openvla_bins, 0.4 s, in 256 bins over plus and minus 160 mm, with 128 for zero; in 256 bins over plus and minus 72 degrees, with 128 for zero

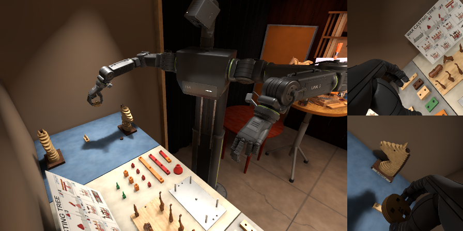R -492 -81 1143, -4 81 58, -87 26 -42, 38, tips 13 13 105, 20 65 105, 5 63 105, -8 36 48, -19 35 44. L 205 111 530, 2 86 51, 80 -32 51, 53, tips 12 -7 105, 20 -72 105, 5 -72 105, -8 -33 55, -18 -33 50. Base. Camera 789, -2 -86 -51

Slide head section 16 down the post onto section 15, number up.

186 108 170 128 118 122 72 128 128 128 128 128 128 128 128 128 128 128 128 128 128 128 128 128 128 128 128 128 166 128 128 128 128 128 128 128 128 128 128 128 128 128 128 128 128 128 128
